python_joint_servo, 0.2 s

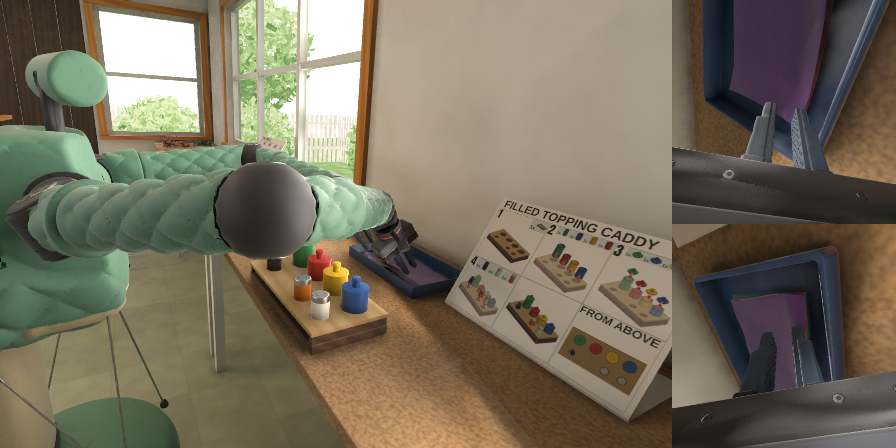R joints 118 60 -123 110 -110 55 -33, 843 -385 841, 57 0 -82, -82 -1 -57, 17. L joints 95 11 -94 93 59 -82 -5, 842 -184 840, 57 0 -82, -82 1 -57, 17. Torso joints 454. Base. Camera 216 -1124 1235, 46 84 -29, 89 -46 5
right.servo_j([2.053, 1.055, -2.148, 1.919, -1.925, 0.957, -0.581])
right.gripper.move(0.017)
left.servo_j([1.659, 0.190, -1.648, 1.627, 1.033, -1.436, -0.081])
left.gripper.move(0.017)
torso.move(0.454)
base.move(0.000, 0.000, 0.000)

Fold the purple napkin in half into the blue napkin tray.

right.servo_j([2.074, 1.054, -2.140, 1.917, -1.864, 0.993, -0.615])
left.servo_j([1.672, 0.192, -1.630, 1.624, 1.087, -1.454, -0.101])
torso.move(0.456)
